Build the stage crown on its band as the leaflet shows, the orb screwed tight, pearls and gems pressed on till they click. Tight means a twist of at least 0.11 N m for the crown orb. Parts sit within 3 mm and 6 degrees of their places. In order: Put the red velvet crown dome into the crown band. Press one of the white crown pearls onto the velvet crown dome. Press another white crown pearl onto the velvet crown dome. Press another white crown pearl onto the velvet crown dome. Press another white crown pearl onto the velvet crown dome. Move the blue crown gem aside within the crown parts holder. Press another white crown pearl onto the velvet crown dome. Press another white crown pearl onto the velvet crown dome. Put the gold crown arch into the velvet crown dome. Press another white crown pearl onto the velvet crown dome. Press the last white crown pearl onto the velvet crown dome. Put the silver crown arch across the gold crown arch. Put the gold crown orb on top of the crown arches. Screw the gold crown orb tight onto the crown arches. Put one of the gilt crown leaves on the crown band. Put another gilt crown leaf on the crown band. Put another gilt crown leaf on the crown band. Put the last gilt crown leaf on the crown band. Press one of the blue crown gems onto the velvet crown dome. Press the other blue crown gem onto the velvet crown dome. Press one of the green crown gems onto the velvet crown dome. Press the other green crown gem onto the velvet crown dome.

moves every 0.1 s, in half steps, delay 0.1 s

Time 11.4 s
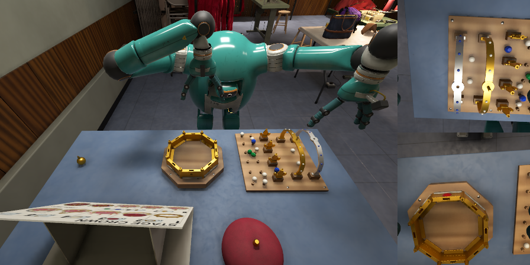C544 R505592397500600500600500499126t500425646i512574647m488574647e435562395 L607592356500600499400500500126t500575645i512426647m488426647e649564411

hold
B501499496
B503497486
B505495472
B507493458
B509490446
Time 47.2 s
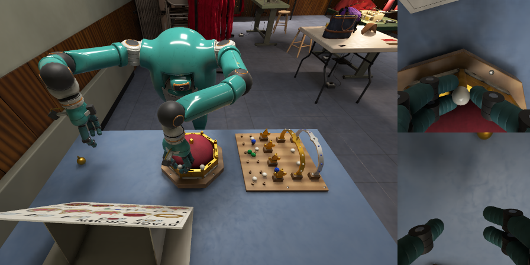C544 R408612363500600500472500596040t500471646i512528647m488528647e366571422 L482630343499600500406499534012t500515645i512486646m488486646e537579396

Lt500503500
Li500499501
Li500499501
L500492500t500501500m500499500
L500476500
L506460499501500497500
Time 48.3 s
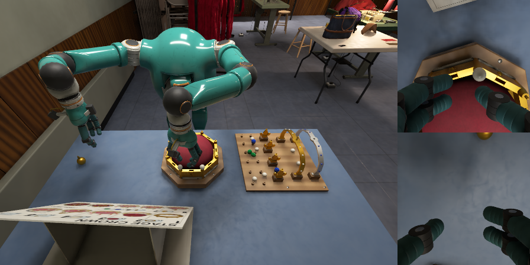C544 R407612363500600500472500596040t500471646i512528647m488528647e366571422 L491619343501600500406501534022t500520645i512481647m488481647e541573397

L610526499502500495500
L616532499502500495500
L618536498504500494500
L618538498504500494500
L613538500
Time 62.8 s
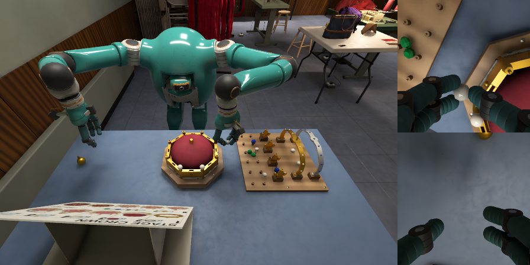C544 R407612362500600500472500596040t500471646i512528647m488528647e366571422 L525622365510599505411511456007t500513645i512489646m488488646e577573409

L465502468498488501500
L480510481498492501500
L491514491
hold
hold
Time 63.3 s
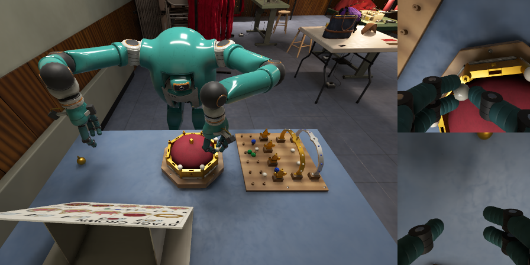C544 R408612363500600500472500596040t500471646i512528647m488528647e366571422 L516622357510599506416511446007t500513645i512489646m488488646e566574403

hold
L500504500
L500508500
L500510500
L500512500
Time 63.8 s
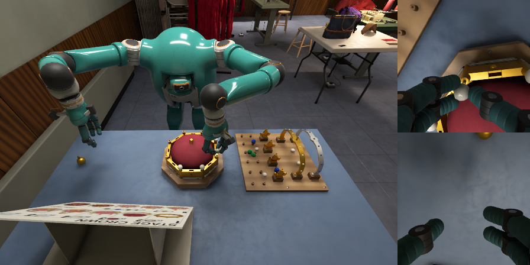C544 R408612363500600500472500596040t500471646i512528647m488528647e366571422 L516624357510599505416511446007t500513645i512489646m488488646e566575403

L500512500
L500512500
L500510500
L500508500
L500506500
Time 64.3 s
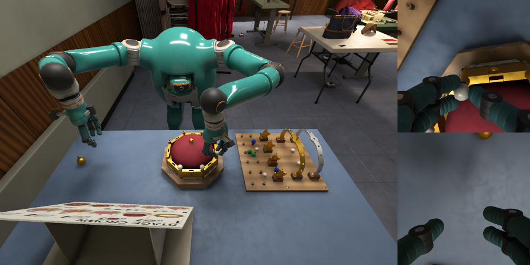C544 R408612363500600500472500596040t500471646i512528647m488528647e366571422 L516627357509599505416511446007t500513645i512489646m488488646e566576403

L500508500e500496500
L500510500
L500500500t500492497i500508497
hold
hold
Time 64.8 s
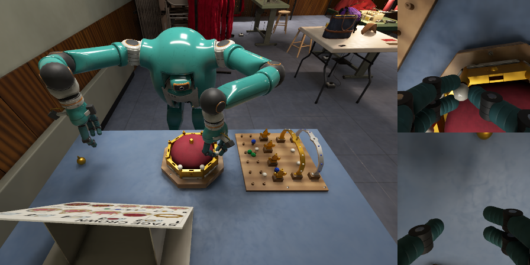C544 R408612363500600500472500596040t500471646i512528647m488528647e366571422 L516627357510599505416511446007t500513645i512489646m488488646e566576403

hold
hold
hold
L502494499
L502486499
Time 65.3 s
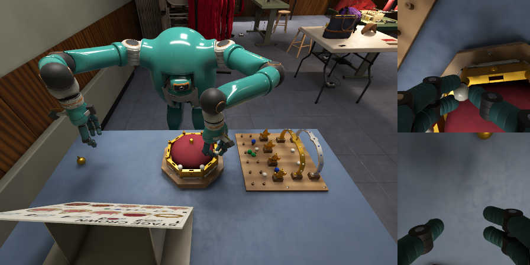C544 R408612363500600500472500596040t500471646i512528647m488528647e366571422 L516627357510599505416511446007t500513645i512489646m488488646e566576403

L500488500
hold
hold
hold
L500488500
L500478500500496500500
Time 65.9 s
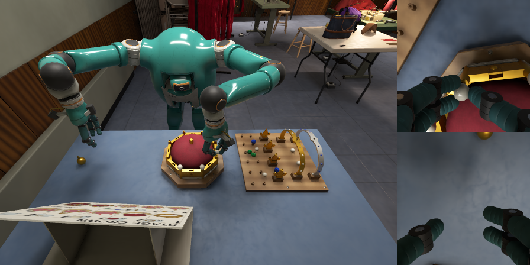C544 R408612363500600500472500596040t500471646i512528647m488528647e366571422 L516625357509599505416511446007t500513645i512489646m488488646e566575403

L506484508500490500500e507482506
L515502517500482500500e521486512
L528524531500468500500
L538544544500458500500
L547560553500450500500
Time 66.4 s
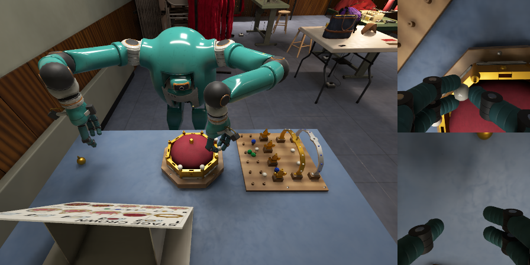C544 R407612363500600500472500596040t500471646i512528647m488528647e366570422 L519624360509599506425511435007t500513645i512489646m488488646e571572406

L550568556500444500500
L546568551502448499500
L537562542502458499500
L527554529502470499500
L518544520500480500500
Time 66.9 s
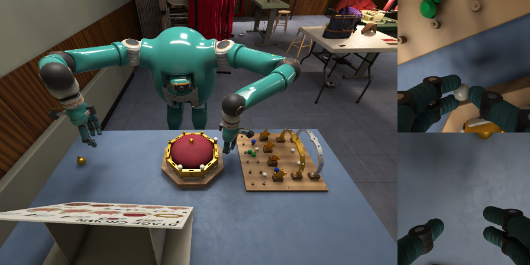C544 R408612363500600500472500596040t500471646i512528647m488528647e366570422 L531642374505599510462511408007t500513645i512489646m488488646e586578416

L509534509500490500500
L504524503
L500514500
hold
hold
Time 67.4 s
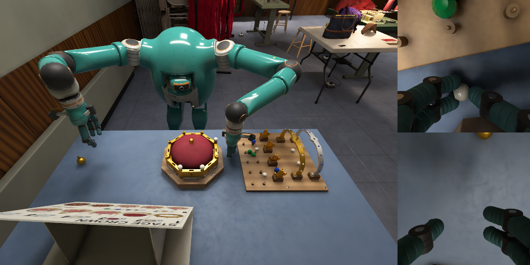C544 R408612363500600500472500596040t500471646i512528647m488528647e366570422 L534650377504599511471511405007t500513645i512489646m488488646e589581418

hold
Lt500496499i500504499m500504499
Lt500501500i500501500m500501500
Lt500501500i500498500m500498500
Lt500502500i500497500m500497500
Lt500503500i500496500m500496500
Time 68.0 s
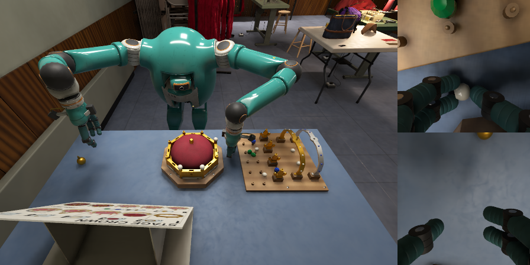C544 R408612363500600500472500596040t500471646i512528647m488528647e366570422 L534650377504599511471511405011t500515645i512488647m488487647e589581418

Lt500505500i500493500m500494500
hold
Li500496500m500497500
Lt500502500
hold
L500492500
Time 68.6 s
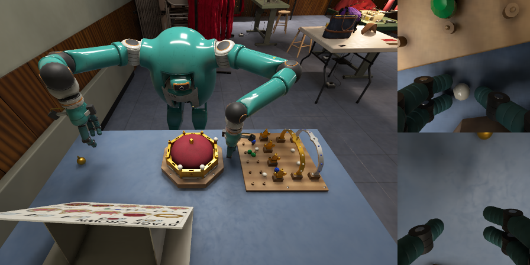C544 R408612363500600500472500596040t500471646i512528647m488528647e366570422 L534650377504599511471511405022t500520645i512481647m488481647e589581418

L499476498
L497458495500504500500
L497446495500508500500
L497444495501518502500
L497450495502532504500
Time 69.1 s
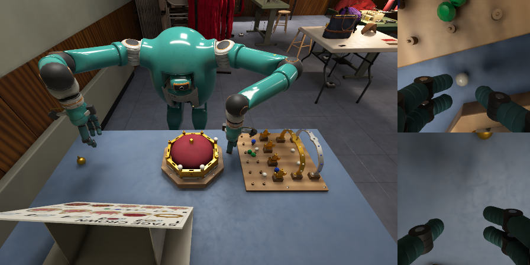C544 R408612363500600500472500596040t500471646i512528647m488528647e366570422 L533640376504599510466511406023t500521645i512481647m488481647e588578418

L498462496501544506500
L499476498501554506500
L497486499501562506500
L497494499501566506500
L498498501503568505500
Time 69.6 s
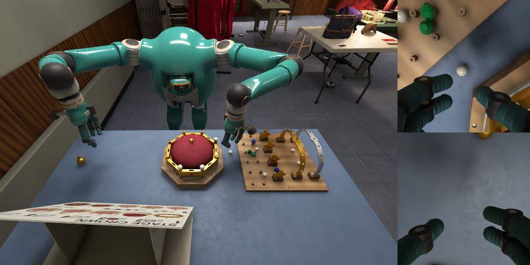C544 R408612363500600500472500596040t500471646i512528647m488528647e366570422 L533632375504600509426509433023t500521645i512481647m488481647e588575418

L498498501503570505500
L500498500502570508500
L500500500502570508500
L498500501501570506500
L498498501501570506500
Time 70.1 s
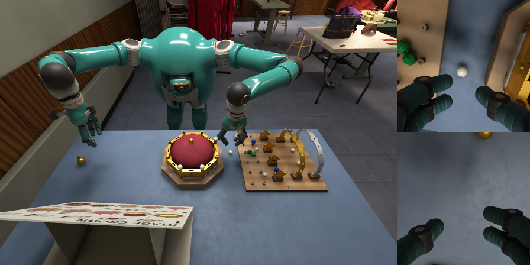C544 R408612363500600500472500596040t500471646i512528647m488528647e366570422 L533632375503600508400504492023t500521645i512481647m488481647e589577418

L498498501501570506500e501492502
L500498500501570506500
L500504500502566504500
L501512502502562504500
L499522503502552504500
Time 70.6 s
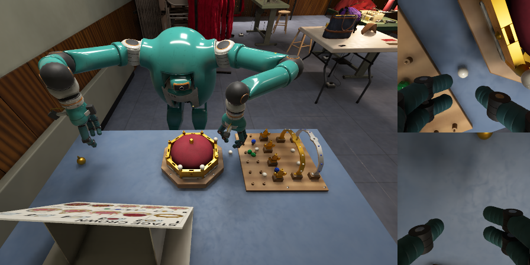C544 R408612363500600500472500596040t500471646i512528647m488528647e366570422 L532632375504600507416500554023t500521645i512481647m488481647e589576418

L499532503500542504500
L502540504501530502500
L504540503501518502500
L501536502501510502500
L501528502
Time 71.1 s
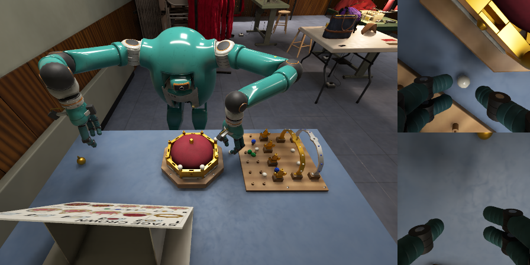C544 R408612363500600500472500596040t500471646i512528647m488528647e366570422 L533642376503600506436497577023t500521645i512481647m488481647e590580419

L501520502
hold
hold
hold
L500512500
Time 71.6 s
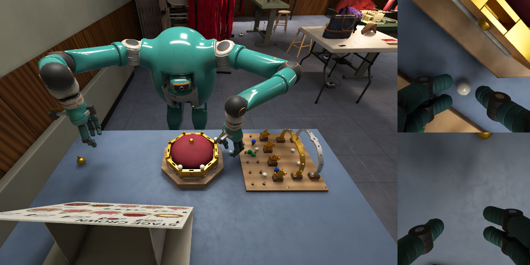C544 R408612363500600500472500596040t500471646i512528647m488528647e366570422 L533645376503600506437497577023t500521645i512481647m488481647e590582419

L501522502499500498500
L501524502
L501520502
hold
L500504500
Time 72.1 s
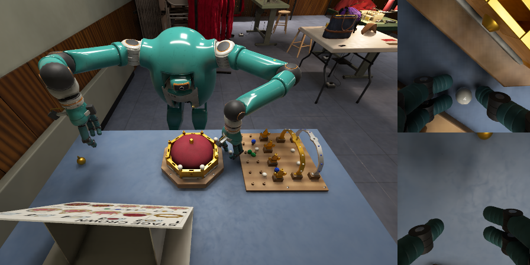C544 R408612363500600500472500596040t500471646i512528647m488528647e366570422 L533650376504600506436498577023t500521645i512481647m488481647e590584419

hold
Lt500496500i500505500m500505500
hold
Lt500496500i500505500m500505500
Lt500496500i500505500m500505500
Lt500496500i500505500m500505500
Lt500501500i500505500m500501500
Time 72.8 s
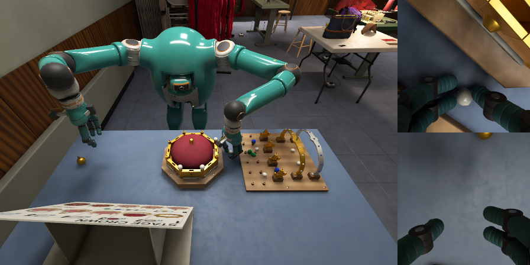C544 R408612363500600500472500596040t500471646i512528647m488528647e366570422 L533650376504600506436498577014t500516645i512486647m488486647e590584419

Lt500501500i500505500
Li500505500m500500499
Li500505500
Lt500498499i500500499m500502499
Lt500495499i500502499m500505499
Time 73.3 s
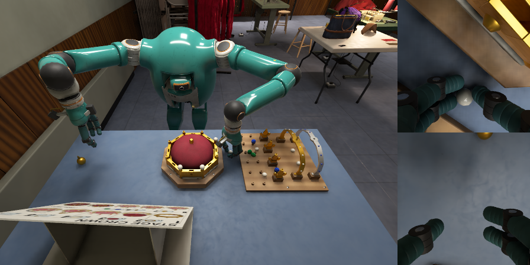C544 R408612363500600500472500596040t500471646i512528647m488528647e366570422 L533650376504600506436498577010t500517646i512493647m488486647e590584419

Lt500494498i500502498
L501500502495500503500m500505498
L501498502486500509500m500506498
L504496503479500512500
L504496503475500514500
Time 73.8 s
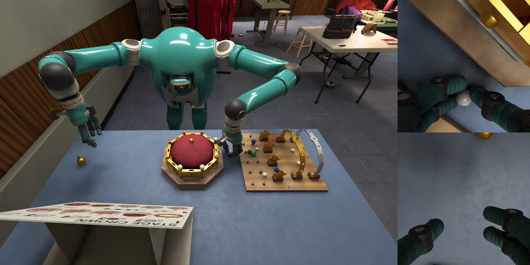C544 R407612362500600500472500596040t500471646i512528647m488528647e366570422 L533650376501600501436500577007t500515645i512495645m488487647e592584421

L503498505475498514500
L503500505474500515500
L504500503472500515500
L504500505470500516500
L503500505470500516500
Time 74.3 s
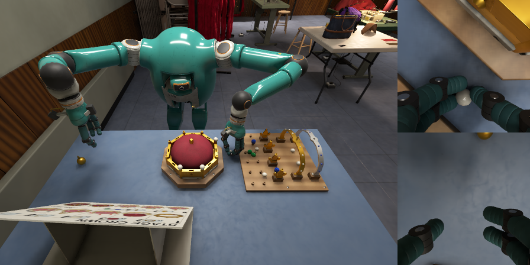C544 R408612363500600500472500596040t500471646i512528647m488528647e366570422 L533650377488597477436510576007t500515645i512495645m488487647e601581433

L502500504472500515500
L504502503473500517500
L504504505475500516500
L503504505475500514500
L502504504477500513500
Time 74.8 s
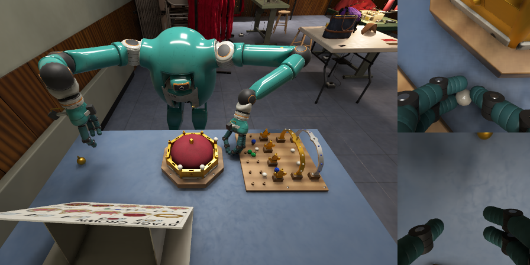C544 R408612363500600500472500596040t500471646i512528647m488528647e366570422 L534650378474584453433519572007t500515645i512495645m488487647e608576446

L501504502485500509500
L501502502493500503500
L500502500
hold
hold
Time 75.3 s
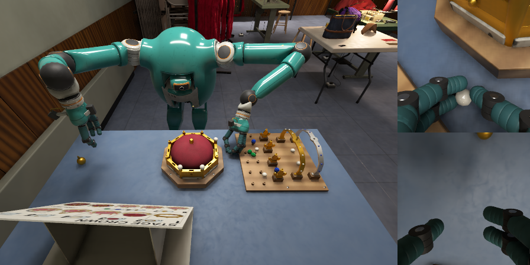C544 R408612363500600500472500596040t500471646i512528647m488528647e366570422 L534650378468576444432523570007t500515645i512495645m488487647e609575450

Lt500498499m500503499
Lt500499500m500501500
Lt500502500i500498500m500498500
Lt500503500i500497500m500497500
Lt500505500i500495500m500496500
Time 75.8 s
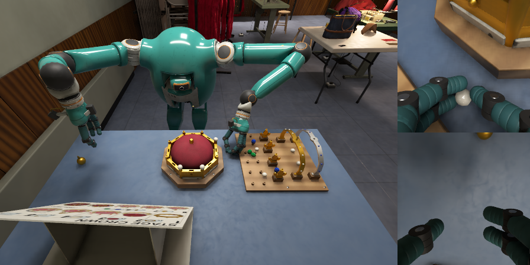C544 R408612363500600500472500596040t500471646i512528647m488528647e366570422 L534650378468576444432523570007t500515645i512495645m488485647e609575450

Lt500506501i500490501m500496500
Lt500508501i500490501
Lt500508502i500491502
Lt500508501
Lt500508502i500497501
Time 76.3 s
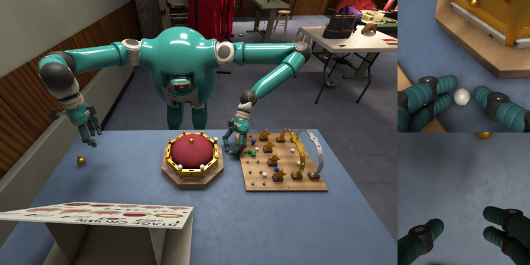C544 R408612363500600500472500596040t500471646i512528647m488528647e366570422 L534650378468576444432523570019t500519644i512485646m488481647e609575450

L502498504t500508502
L504490509504500498500
L503486507512498497500t500506502i500499500
L502488499523494492500t500499500
L498490490535492486500t500494500
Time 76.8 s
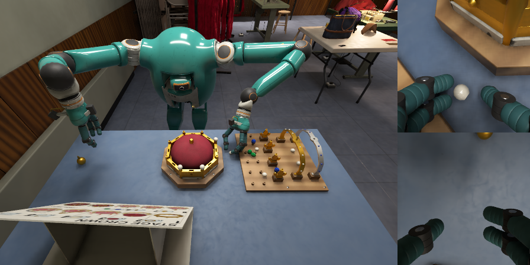C544 R408612363500600500472500596040t500471646i512528647m488528647e366570422 L535648379470579447432521570029t500527646i512482647m488481647e609573450

Re500498500 L492492488546490481500t500493499e471524428
L490492489550490479500
L492492488548490480500
L493494490542490481500
L494496492534492482500
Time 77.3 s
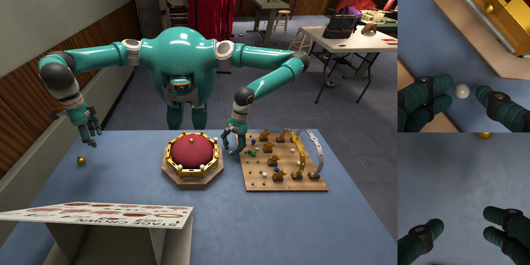C544 R407612362500600500472500596040t500471646i512528647m488528647e366570422 L534646377488597480428505569023t500521646i512481647m488481647e601579433

L497498495525494486500
L498502496515496491500
L499502498507496497500
L499500498502498499500
hold
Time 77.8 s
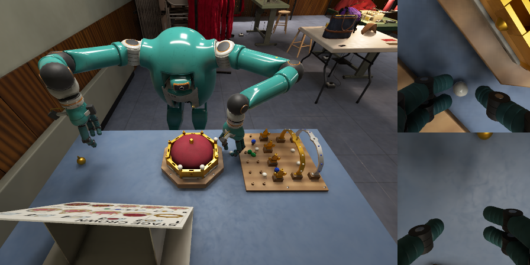C544 R408612363500600500472500596040t500471646i512528647m488528647e366570422 L533646376499600500424499565023t500521646i512481647m488481647e593582422

hold
L502512499
L505522497499500498500
L503524496
L501518497
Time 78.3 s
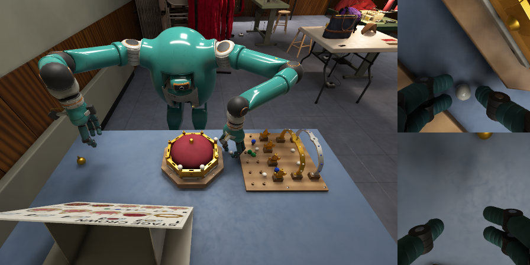C544 R408612363500600500472500596040t500471646i512528647m488528647e366570422 L534649376500600500424500565023t500521646i512481647m488481647e593583422

L500512500
hold
hold
Lt500496500i500504500m500505500
Lt500495500i500505500m500506500
Lt500495500i500505500
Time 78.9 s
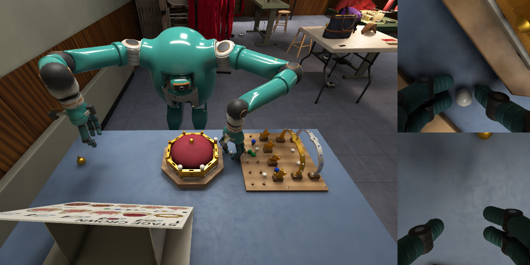C544 R408612363500600500472500596040t500471646i512528647m488528647e366570422 L534650376500600500424500565020t500519646i512482647m488482647e592584422

Lt500495500i500505500m500506500
Lt500495500i500505500m500506500
Lt500500499i500505500m500501500
Lt500501500i500505500
Li500505500
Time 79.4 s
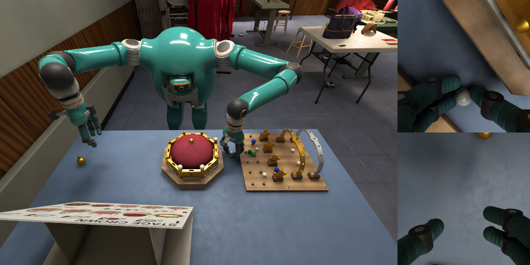C544 R408612363500600500472500596040t500471646i512528647m488528647e366570422 L534650376500600500424501565011t500516646i512490647m488485648e592584422

Li500505500
Lt500497499i500501499m500504499
Lt500494498i500502498m500506498
hold
Lt500494498i500502499m500507498
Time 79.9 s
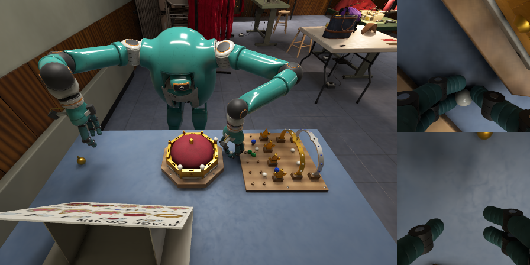C544 R408612363500600500472500596040t500471646i512528647m488528647e366570422 L534650376500600500424500565008t500515645i512494646m488486647e592584422

L501500502491500504500
L502498504479500508500
L502498504474500510500
L502498504472500511500
L504498503469500510500
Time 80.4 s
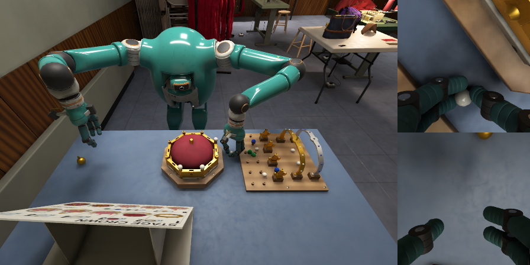C544 R408612363500600500472500596040t500471646i512528647m488528647e366570422 L534650376495599485424506565006t500514645i512496645m488486647e597583427

L504500505468500511500
L503500505468500513500
L502502504470500512500
L502504504474500510500
L502504504477500508500
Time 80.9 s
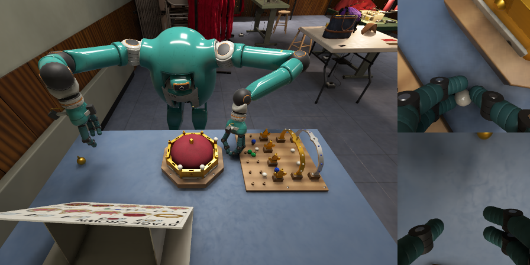C544 R408612363500600500472500596040t500471646i512528647m488528647e366570422 L534650376485589457423516562006t500514645i512496645m488486647e605580439

L501504502486500504500
hold
hold
Lt500497499m500505498
Lt500499500m500502500
Lt500501500i500499500m500499500
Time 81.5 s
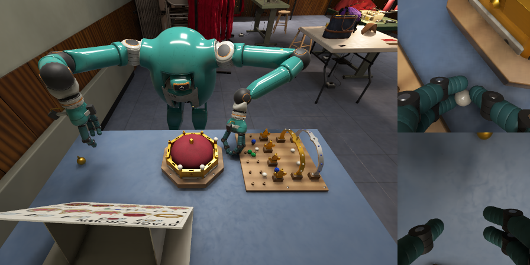C544 R407612363500600500472500596040t500471646i512528647m488528647e366570422 L534650377482585450423519560006t500514645i512496645m488486647e606579443

Lt500502500i500497500m500498500
Lt500504500i500496500m500496500
Lt500505500i500495500m500496500
L500502500500500500500t500508500i500489501m500495499
Lt500509500i500489501m500498499
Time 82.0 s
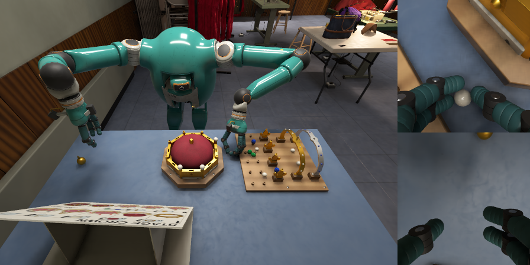C544 R408612363500600500472500596040t500471646i512528647m488528647e366570422 L534650377482585450422519560012t500516645i512492645m488482647e606579443

Lt500508501
Lt500507502i500495501
Lm500501500
L502494504504500500500
L503486507510498498500t500505502
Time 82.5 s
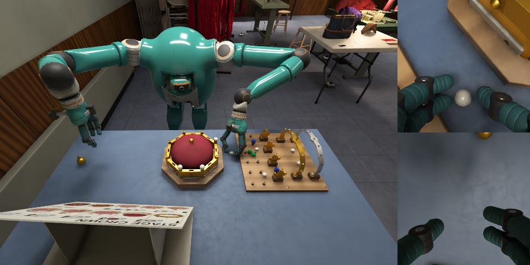C544 R408612363500600500472500596040t500471646i512528647m488528647e366570422 L534649377482585450422519560024t500522645i512482646m488481647e607578443

L503484501523494493500t500501501
L498486492540490490500t500495500i500501500m500502500e473502446
L496490486552488489500t500496499i500499500m500500501e460510428
L493490486556488487500t500495498i500503499m500503499e449520420
L494492487549490486500t500496499i500501500m500501500
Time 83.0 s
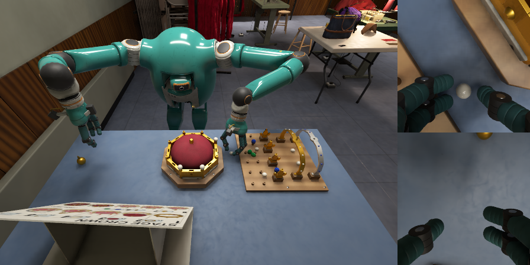C544 R407612362500600500472500596040t500471646i512528647m488528647e366570422 L534646376492597479419505558023t500522646i512482646m488482647e601578434

L496498491539492488500t500496499i500502500m500503499
L497498493527492492500t500495499i500503500m500504499
L498500496517496494500t500495499i500503499
L500502500507498497500t500501501i500499501m500498501
Li500498501m500497501
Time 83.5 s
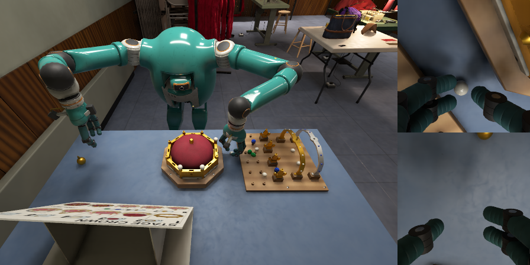C544 R408612363500600500472500596040t500471646i512528647m488528647e366570422 L534646375500600507415497553013t500516644i512485646m488486646e591583420

L500500500
Li500499500
L499502498
L501510497499500498500
L502520499
L502522499
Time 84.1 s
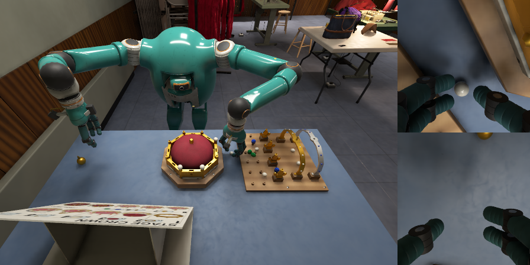C544 R408612363500600500472500596040t500471646i512528647m488528647e366570422 L534646375501600507415497553019t500519646i512483647m488483647e590583419

L502518499
hold
hold
L500500500t500496500i500504500m500504500
Lt500495500i500505500m500505500
